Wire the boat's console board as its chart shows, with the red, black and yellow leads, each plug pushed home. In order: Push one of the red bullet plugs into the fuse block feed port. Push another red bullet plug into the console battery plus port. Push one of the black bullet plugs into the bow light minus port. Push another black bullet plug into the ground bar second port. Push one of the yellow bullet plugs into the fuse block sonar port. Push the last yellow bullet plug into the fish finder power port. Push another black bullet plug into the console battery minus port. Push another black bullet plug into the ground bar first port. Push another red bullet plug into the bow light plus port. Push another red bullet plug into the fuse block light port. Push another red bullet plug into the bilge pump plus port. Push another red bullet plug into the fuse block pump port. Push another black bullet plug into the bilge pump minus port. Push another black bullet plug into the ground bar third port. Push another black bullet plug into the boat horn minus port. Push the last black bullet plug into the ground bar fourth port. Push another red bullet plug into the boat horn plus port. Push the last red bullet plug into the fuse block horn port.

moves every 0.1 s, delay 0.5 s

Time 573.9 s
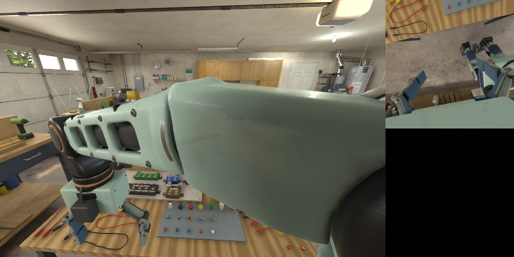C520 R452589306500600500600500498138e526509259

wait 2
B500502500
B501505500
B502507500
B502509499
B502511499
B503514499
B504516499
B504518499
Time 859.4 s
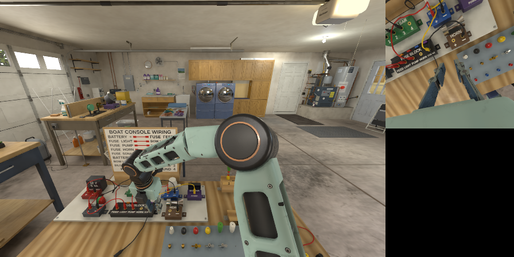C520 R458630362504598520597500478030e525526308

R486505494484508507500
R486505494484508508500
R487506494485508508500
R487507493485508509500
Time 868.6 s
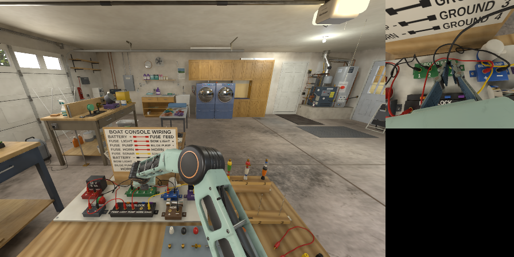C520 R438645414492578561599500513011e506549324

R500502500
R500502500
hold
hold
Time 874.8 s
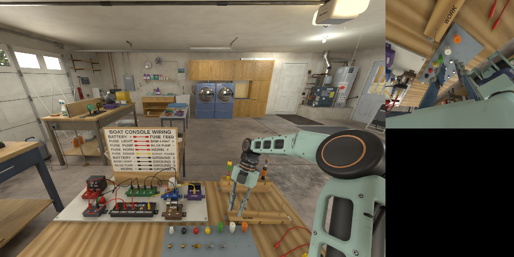C520 R551632362474592471574501433030e573532301

R546513481492510510500
R545516482493510510500
R539520485493510510500
R532525488494508509500
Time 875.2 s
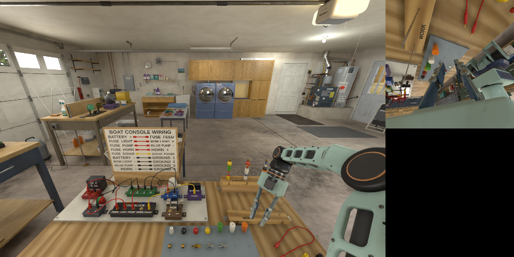C520 R572634353456583465563501422030e587540299

R522527492496506506500
R512524495498504504500
R506519497499502502500
R502512499
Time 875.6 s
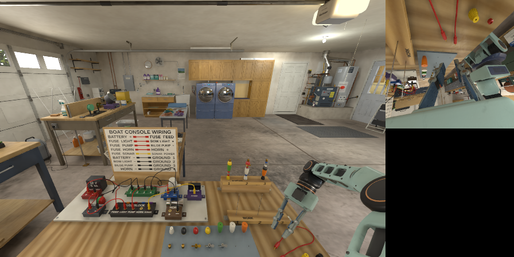C520 R592640345438570465550501413030e600554297

R500506500
hold
hold
hold
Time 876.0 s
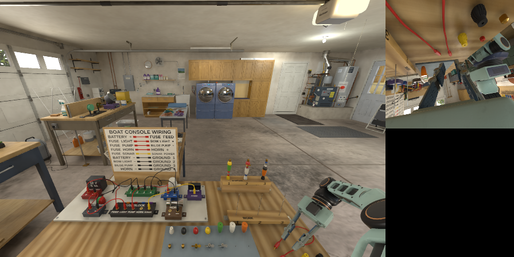C520 R600651342428561467542501409030e608570297

R497502499500500500494
R494506497e502499495
R490510493e503498493
R487513490500499500500e502496493
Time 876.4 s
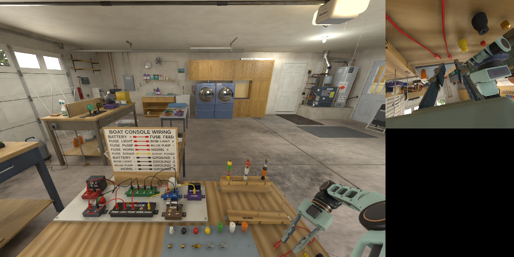C520 R601654341428561467542500409030e608572298

R487513491
R489513494
R493511496
R496508498
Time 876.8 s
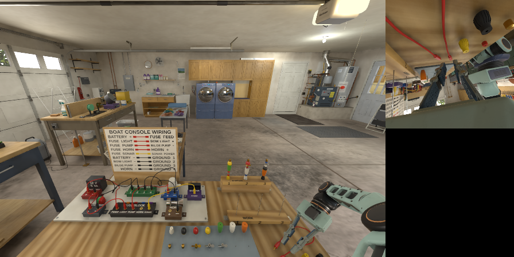C520 R599655340428561467542500409024e609572297

R498505499
R499503500
R499503500500500500490
R499503500500500500490
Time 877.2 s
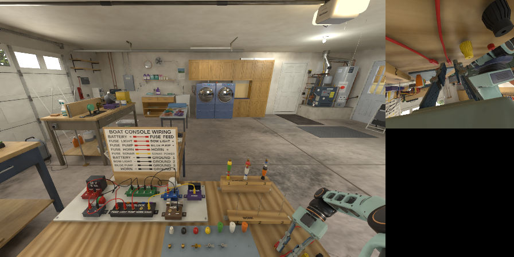C520 R594661337429561466543500410024e609570295

R499503500500500500490
R499503500500500500486
hold
hold
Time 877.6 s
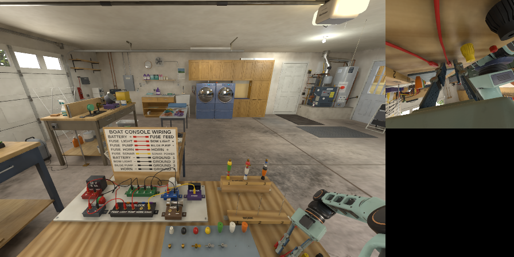C520 R593662337429561466543500410024e610571295

hold
hold
hold
hold
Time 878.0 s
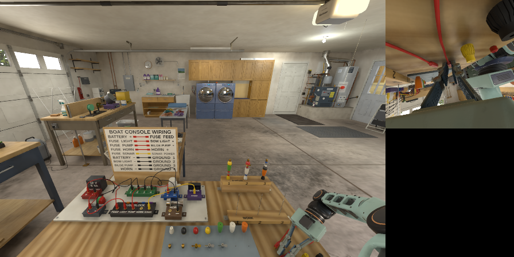C520 R593662337428561466543500410011e610571295

R500500500
R500496500501500499500
R500486500501499498500
R501477500502498496500
R503469501503496494500
R505463501504494492500e487465491
R507459501505493491500e484463489
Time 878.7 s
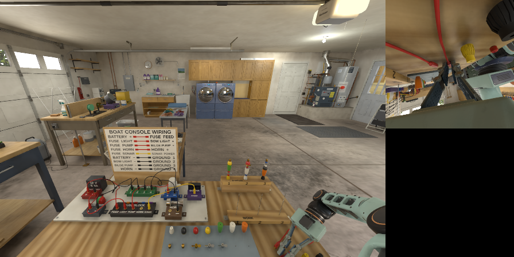C520 R593662337428561466543500410010e610571295

R509457501506492490500e480461488
R510456502507492490500e479464488
R511458502507492490500e479468487
R512458502507492490500
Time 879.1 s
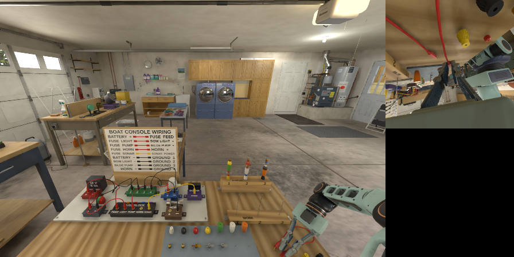C520 R593653337434567466546500411010e606561293

R512457502507492490500
R511457502508492490500
R510457501508492491500
R507458501508493491500
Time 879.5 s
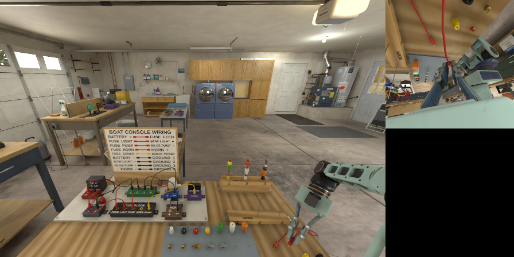C520 R597635337449579466556501417010e598545288

R506457502509493491500e477478482
R505456501510492491500e476480480
R504456500510492491500
R502455501510492492500
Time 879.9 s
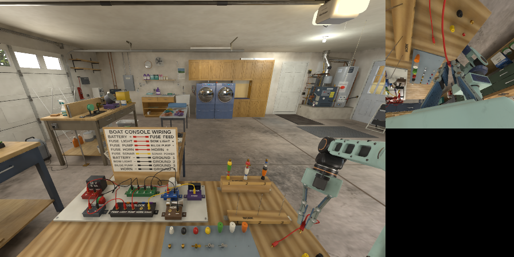C520 R602615338467590471566500425010e588531282

R500455501510492492500
R501456501510492492500
R501456501510492493500
R501455501511492493500
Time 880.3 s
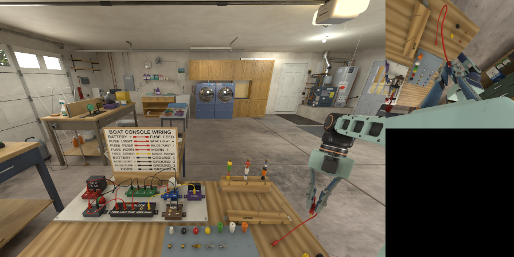C520 R605596339482597481574500433010e577522274

R501455501512492493500
R500455501512492494500
R501455501511492494500
R502456500510493495500
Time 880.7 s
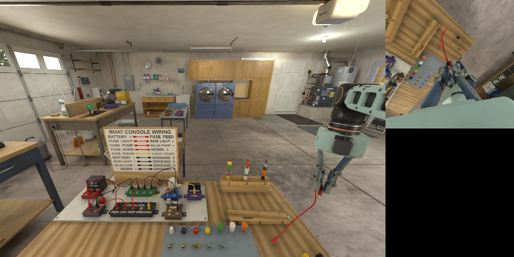C520 R605576339497600496582500442010e563514267

R501456501510494496500
R500456501508495497500
R500456501506496498500
R501462501503498499500
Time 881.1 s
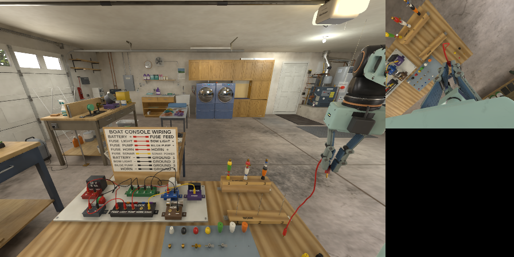C520 R606556339507599514588500453010e550510262

R501467501502499499500e527505506
R500477501e523505506
R501486500e516504507
R500494501e508502505
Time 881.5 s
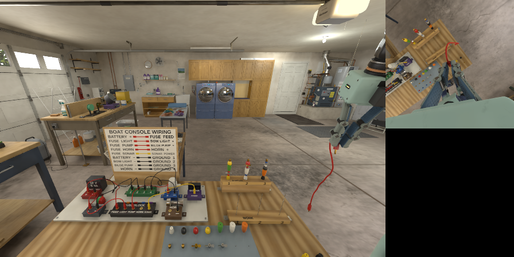C520 R606536339511595529593500462010e546509261

Re503501502
hold
hold
hold
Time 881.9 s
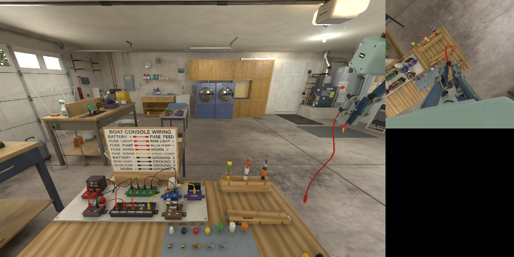C520 R606521339512594532593500464010e555511263

hold
R500501500
hold
hold
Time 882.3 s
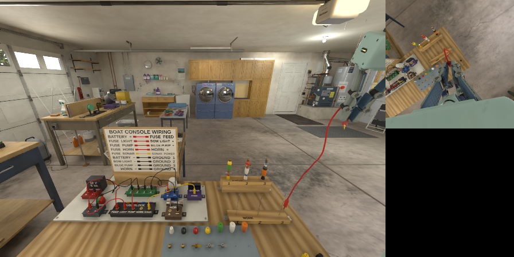C520 R606519339512594532593500464010e557512264

hold
hold
hold
hold
